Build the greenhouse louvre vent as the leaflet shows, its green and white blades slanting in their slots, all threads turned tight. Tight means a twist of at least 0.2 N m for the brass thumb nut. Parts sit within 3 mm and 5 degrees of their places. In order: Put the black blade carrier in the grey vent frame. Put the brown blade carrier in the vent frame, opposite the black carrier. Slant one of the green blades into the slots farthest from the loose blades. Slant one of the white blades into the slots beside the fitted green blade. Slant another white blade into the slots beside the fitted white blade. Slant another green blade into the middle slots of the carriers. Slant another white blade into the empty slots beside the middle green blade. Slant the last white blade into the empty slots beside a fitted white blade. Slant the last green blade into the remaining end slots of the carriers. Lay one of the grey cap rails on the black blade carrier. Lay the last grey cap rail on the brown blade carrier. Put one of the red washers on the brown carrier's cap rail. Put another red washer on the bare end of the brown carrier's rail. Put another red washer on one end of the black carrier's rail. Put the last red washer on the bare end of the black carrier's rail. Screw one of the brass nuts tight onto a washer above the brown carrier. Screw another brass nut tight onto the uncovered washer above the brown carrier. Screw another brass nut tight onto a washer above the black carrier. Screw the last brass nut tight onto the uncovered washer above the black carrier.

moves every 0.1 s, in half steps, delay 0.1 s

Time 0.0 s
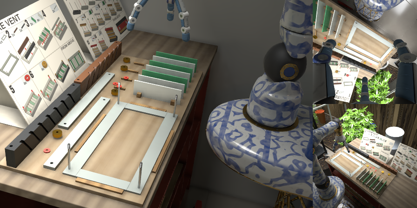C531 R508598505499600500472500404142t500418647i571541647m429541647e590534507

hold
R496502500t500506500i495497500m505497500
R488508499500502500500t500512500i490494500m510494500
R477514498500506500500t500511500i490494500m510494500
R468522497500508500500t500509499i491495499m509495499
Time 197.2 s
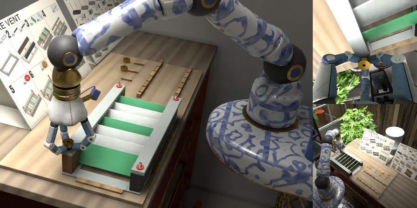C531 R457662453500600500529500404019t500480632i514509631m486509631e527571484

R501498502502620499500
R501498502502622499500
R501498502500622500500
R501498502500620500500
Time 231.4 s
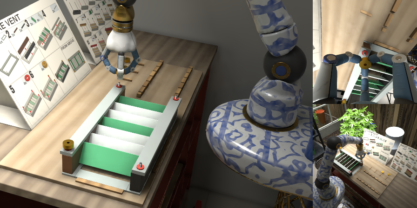C531 R481653536499600501590501456020t500482631i516509631m485509631e551548524

R500506500
R500504500
hold
hold
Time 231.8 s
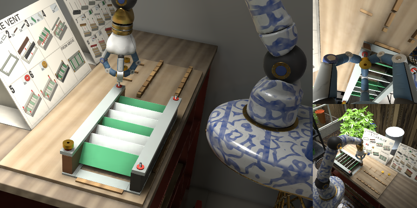C531 R481654536499600500590501456020t500482631i516509631m485509631e550548525

R500500500500498500500
hold
hold
hold
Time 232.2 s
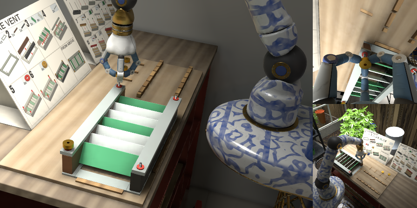C531 R481655536499600500590501457020t500482631i516509631m485509631e550548525

R501504502
R501508502
R500512500
R500512500
R500510500
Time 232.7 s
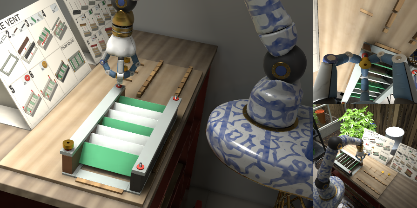C531 R481656537499600500590501457020t500482631i516509631m485509631e549549525

R500510500
R500512500
R500512500
R500510500
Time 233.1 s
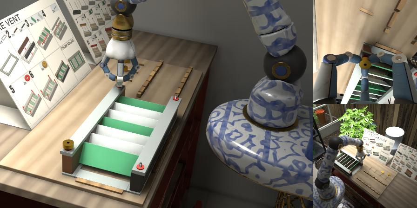C531 R481659537499600501590501457020t500482631i516509631m485509631e548550526

R502510499
hold
R503502501
hold
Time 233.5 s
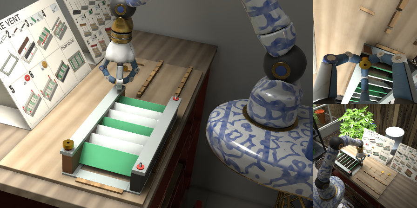C531 R481661537499600501590501457020t500482631i516509631m485508631e547550526

hold
R501500502500518500500
R501500502500542500500
R501502502500576500500
R503502501500602500500
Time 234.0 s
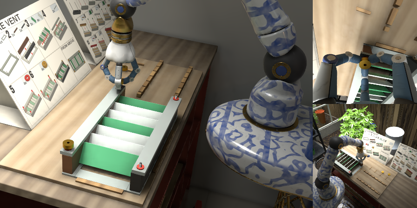C531 R481661537499600501583501445020t500482631i516509631m484509631e547550525

R503500501500614500500
R503502501500618500500e492500468
R503502501500618500500
R503500501500616500500
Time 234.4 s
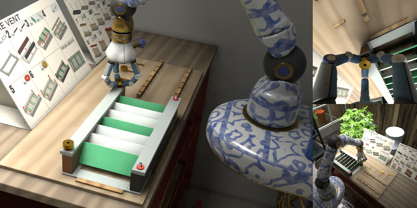C531 R481661537499600501520501402020t500482631i516508631m484509631e545550520

R503502501500616500500
R503502501500616500500
R503502501500616500500t500507496i488495492m511492492
R503502501499616498500e489506467
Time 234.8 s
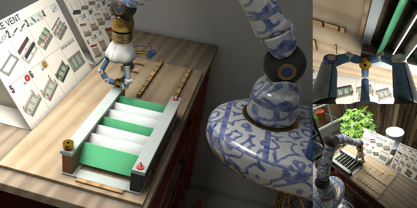C531 R481661537499600501440500420020t500482631i516508631m484510631e544550514

R503502501499618498500
R502500499500618500500
R503500501500616500500
R503502501500616500500
